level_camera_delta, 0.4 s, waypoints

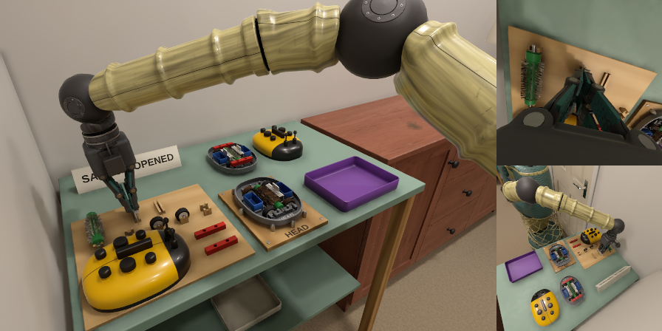R -265 386 535, 9 99 6, 85 -11 52, 2. Camera 1244, 0 49 87, 100 1 0

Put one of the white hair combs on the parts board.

R505505503492500512498
